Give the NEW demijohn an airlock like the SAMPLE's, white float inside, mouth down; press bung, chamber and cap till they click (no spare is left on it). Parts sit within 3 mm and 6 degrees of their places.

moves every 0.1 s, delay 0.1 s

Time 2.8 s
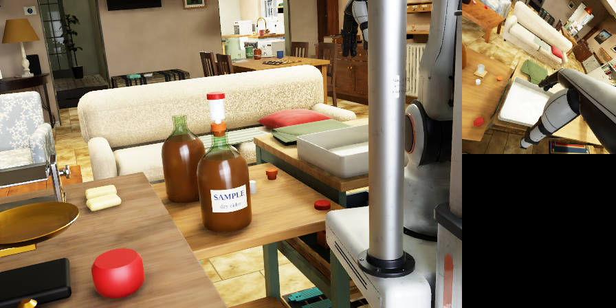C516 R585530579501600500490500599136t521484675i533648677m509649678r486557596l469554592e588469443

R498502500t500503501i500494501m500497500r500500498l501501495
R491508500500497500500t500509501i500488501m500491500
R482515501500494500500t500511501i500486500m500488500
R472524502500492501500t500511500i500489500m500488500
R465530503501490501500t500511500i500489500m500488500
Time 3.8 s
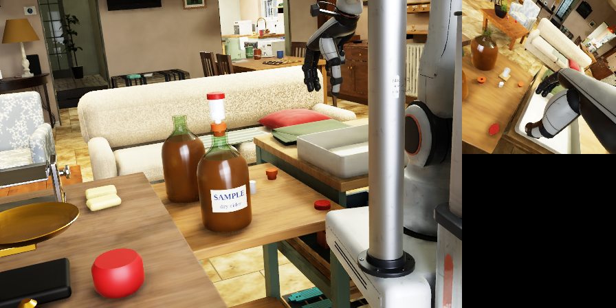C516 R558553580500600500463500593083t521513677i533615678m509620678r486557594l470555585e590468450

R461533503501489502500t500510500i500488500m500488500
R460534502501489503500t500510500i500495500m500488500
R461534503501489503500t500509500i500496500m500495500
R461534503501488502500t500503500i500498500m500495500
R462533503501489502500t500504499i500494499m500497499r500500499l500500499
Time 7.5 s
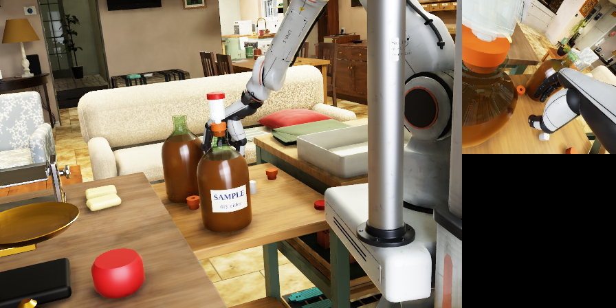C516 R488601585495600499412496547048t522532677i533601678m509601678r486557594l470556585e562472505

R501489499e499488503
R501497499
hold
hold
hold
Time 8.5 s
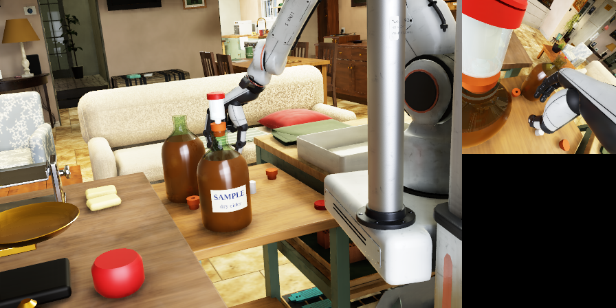C516 R490590585496600498417497555048t522532677i533601678m509601678r486557594l470556585e564462501

R501484498498510497500
R500487499498509498500
R500487500498509498500
R500488499498509497500
R498488499498509497500
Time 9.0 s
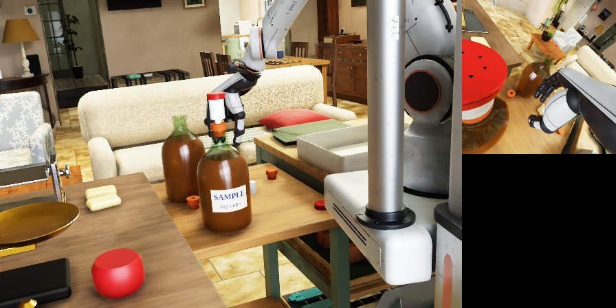C516 R491582584499600495429503570048t522532677i533601678m509601678r486557594l470556585e565459495

R497489498498510497500
R497489499498511497500
R496488499497512498500
R495488499497514498500
R492488498499516498500
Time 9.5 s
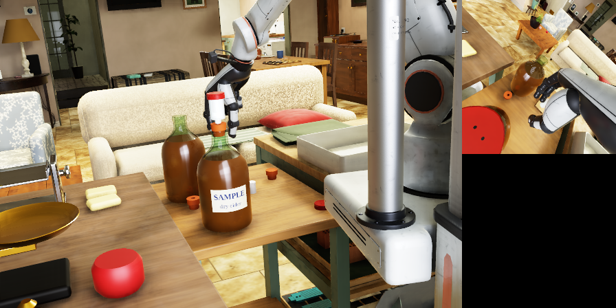C516 R489576584502600490445509583048t522532677i533601678m509601678r486557594l470556585e564458493

R492489497500517499500
R491490497501517500500
R491492498502517500500
R490494497504518500500
R490495497505517500500
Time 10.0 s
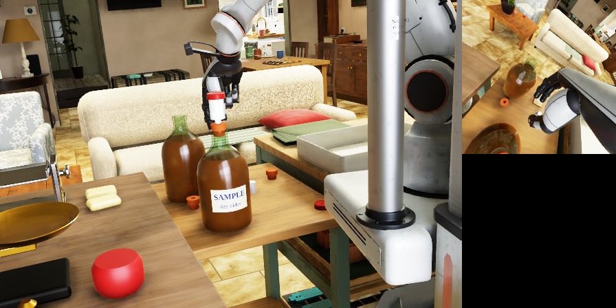C516 R484571583499600490474509596048t522532677i533601678m509601678r486557594l470556585e561458490

R489496496505517499500
R489497496505518499500
R489498497505517499500
R489499497504517499500
R488501497502518499500
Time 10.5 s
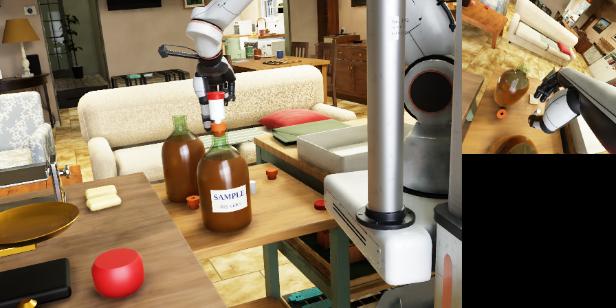C516 R478569583497600500507500600048t522532677i533601678m509601678r486557594l470556585e554460488

R488502497500518499500
R489502498500518499500
R489503498500518499500
R489504498499518499500
R489505498499517499500
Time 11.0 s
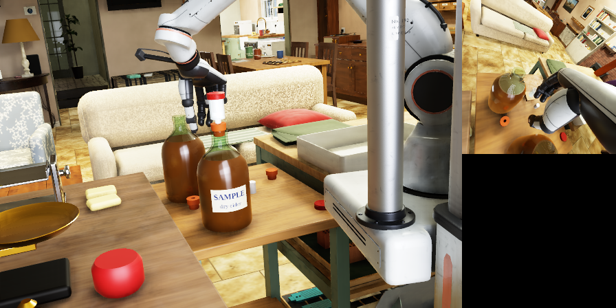C516 R472570582499600504541497591048t522532677i533601678m509601678r486557594l470556585e542468492

R490505498499517500500
R490506498499518500500
R490507498499518500500
R491509498499517500500
R492509499499517500500
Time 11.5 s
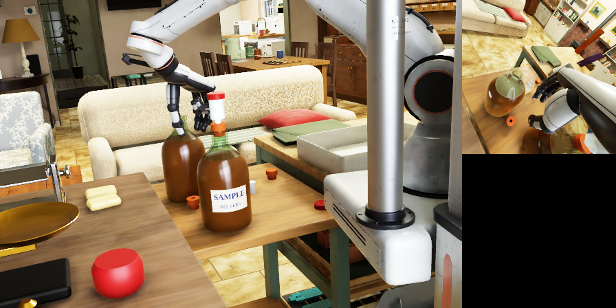C516 R465573582500600503570498572048t522532677i533601678m509601678r486557594l470556585e530482497

R493509499500517500500
R495510498499515500500
R496510499499512500500
R498509500499508500500
R500509499500506500500
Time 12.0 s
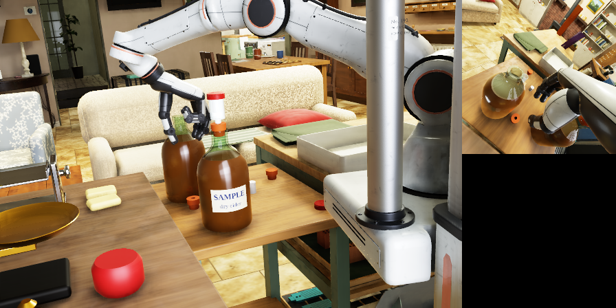C516 R461578581501600503588498548048t522532677i533601678m509601678r486557594l470556585e520500503

hold
R501501499
hold
hold
R502509500499500501500
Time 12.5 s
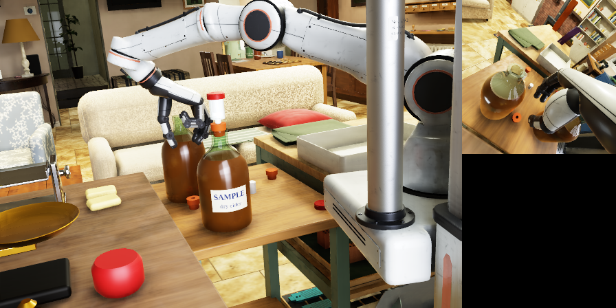C516 R461580581501600503590498543048t522532677i533601678m509601678r486557594l470556585e519505504

R503520501499499501500
R503528501499499501500
R502529499
R502530499
R501530499
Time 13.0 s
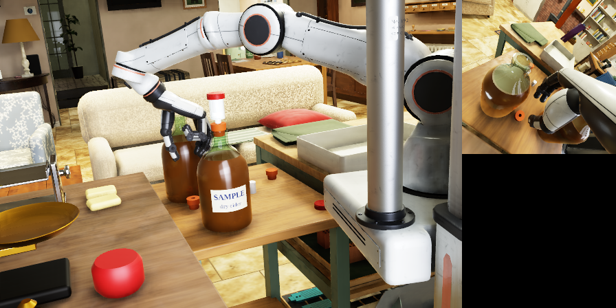C516 R462590582500600501590499544048t522532677i533601678m509601678r486557594l470556585e519508505

R501531500
R501531499
R501530499
R501526499
R502521499
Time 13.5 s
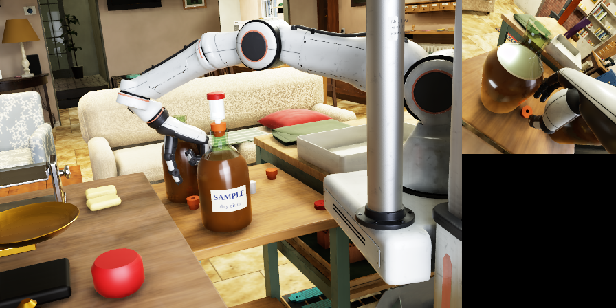C516 R462609582500600501590499544048t522532677i533601678m509601678r486557594l470556585e517516507

R501514499
R501506499
hold
hold
hold
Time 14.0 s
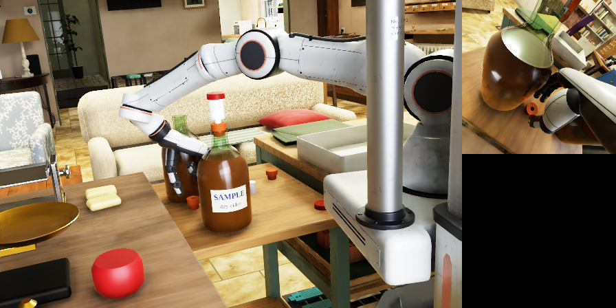C516 R462617582500600501590500544048t522532677i533601678m509601678r486557594l470556585e516520507

R501505500t500503500i500498500m500498500
R501511500t500505499i500499500m500498499l500500499
R501514499t500502500i500499500m500498500l501500500
R501511499t500504499i500499500m500497499l501500499
R501508499t501512498i500494499m500494499r500500497l501500497
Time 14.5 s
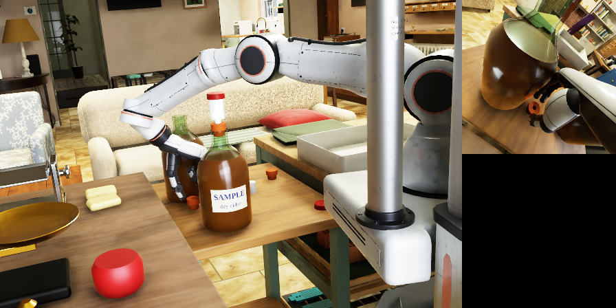C516 R462621582500600501590500544043t522535676i533599678m509599678r486557594l470556584e515523507

R501505499t500503500i500496500m500497500r500499500l500500501
R501502499t500506499i500497499m500497499r500500499l500500499
Rt500510497i499495499m500495498r500501496l500501497
Rt501510497i499496499r500500496l501501496
Rt501512497i499493499m500493498r500500496l501501496
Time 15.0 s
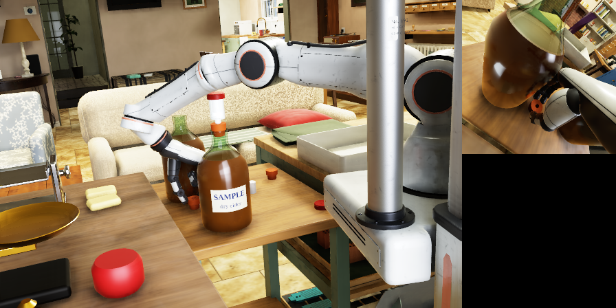C516 R462624582500600501590500544031t522542675i533595677m508594677r486557591l470556582e515525508

Rt502520495i499488498m500489497r500500496l501501497
Rt502521494i499488497l500501497
Rt502523493i498487496m500488496r500501496l500501497
Rt502524493i498486496m500488496r500501496l500501497
Ri498487497r499501496l500501497
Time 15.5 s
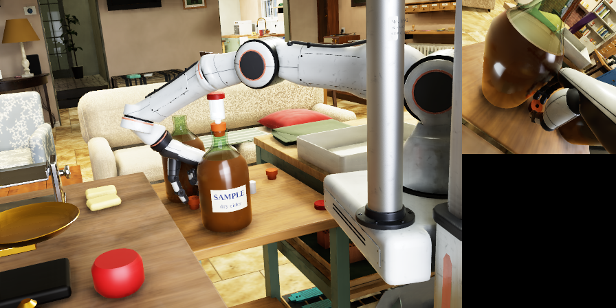C516 R462624582500600501590500544028t522544675i534594677m509593677r486558585l470558577e515525508

Rr499501497l500501497
R501498499
R501493499r500502498
R501485499
R501477499
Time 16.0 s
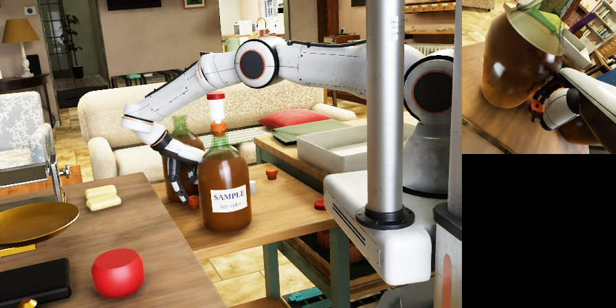C516 R462623582500600501590500544028t522544676i534594678m509593677r486559580l469559573e515524507

R501472499
R501466499
R501460499t502521494i498488497m499489497r499501499
R502453499t501517495i499490497m499491497l500501499
R502449499t502520494i499489497m500490497
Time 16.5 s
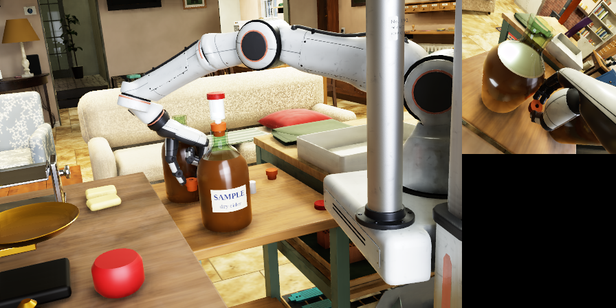C516 R461607582499600501590500544028t522544676i534594678m509592677r486560580l469559573e517514506

R502448499499498500500t502523493i498487497m500489496
R501451499499494499500t502524492i498487496m500488495
R502461500500489499500l501499500
R502471500500484500500
R502476501500482500500
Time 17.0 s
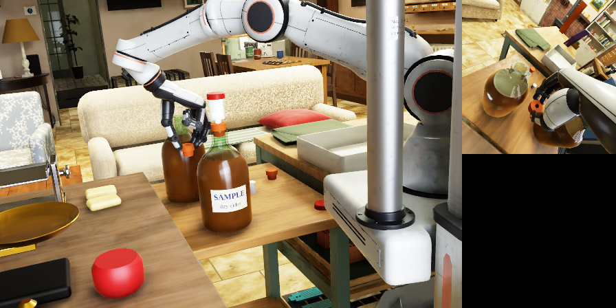C516 R462581582500600501585500552028t522543676i534593678m509592677r485561579l468560572e521499503

R502477502501482500500
R501477502501482500500
R501478503500482500500
R501478504500482500500
R501478505501482501500
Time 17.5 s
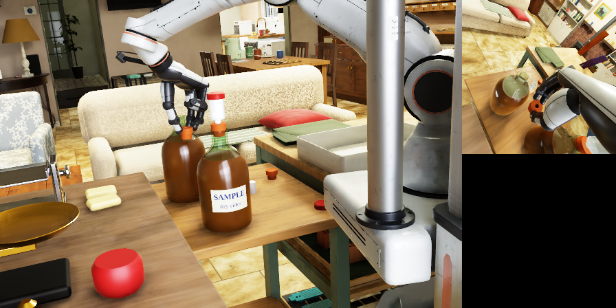C516 R462570584500600500562500578028t522543676i534593678m509592677r485561579l469559572e529483498

R501478505501482501500
R500478506501482501500
R500478508500482501500
R499479511500482501500
R499480514501482501500
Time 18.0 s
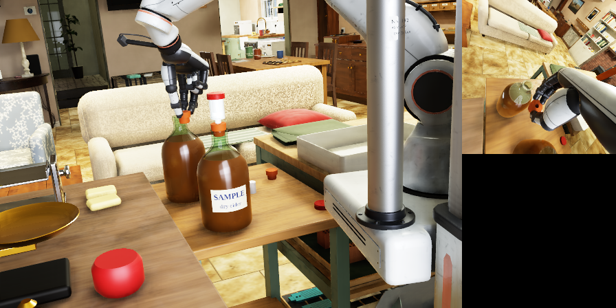C516 R461559588500600500532500595028t522543676i534593678m509592677r485561579l469559572e538473495

R497482515501482501500
R496484518500482501500
R495488521500482501500
R496494523501482501500
R496499522501482502500
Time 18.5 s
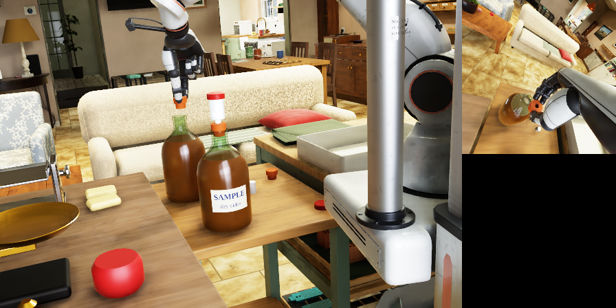C516 R459551597501600499497501600028t522543676i534593678m509592677r485561579l469559572e543471498

R496503518500482502500
R497506514500483502500
R498507509501485502500
R500506506501488502500
R501506502501491502500
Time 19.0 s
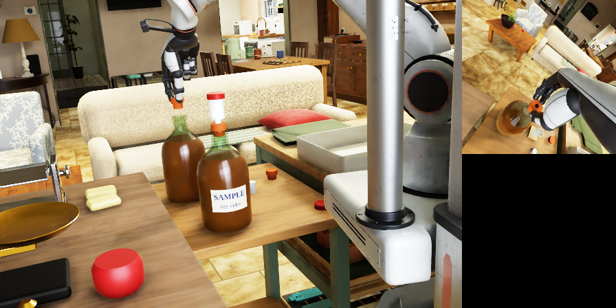C516 R456553606500600499465501594028t522543676i534593678m509592677r485561579l469559572e544474504

R501507501500494501500
R501505500
R501501500
hold
hold
